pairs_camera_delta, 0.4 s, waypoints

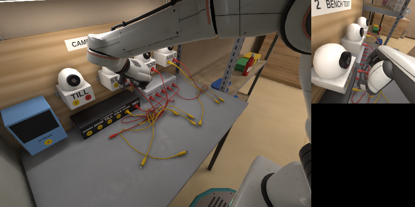R -115 -80 676, -27 51 82, 76 -41 50, 0, tips 26 52 154, 27 79 157, 9 64 87, -14 62 78, -32 60 70. Base. Camera 1344, 0 -78 -63

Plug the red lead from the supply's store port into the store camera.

position x=-10 y=-5 z=+7 rotation rx=-0.7 ry=+1.5 rz=+0.4 grip=+1 thumb thumb_x=+3 thumb_y=+21 thumb_z=-11 index index_x=+3 index_y=-20 index_z=-12 middle middle_x=+0 middle_y=+0 middle_z=+1 ring ring_x=+0 ring_y=-1 ring_z=+1 little little_x=+1 little_y=-1 little_z=+2
